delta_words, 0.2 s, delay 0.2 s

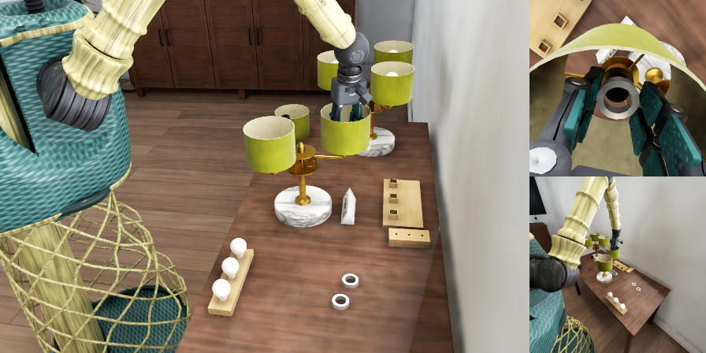R 178 634 1235, -3 99 14, -97 0 -23, 39. Base. Camera 937, -4 53 84, 100 7 0

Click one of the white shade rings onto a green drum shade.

R down 5 tipaway 2 close 11 B500500500
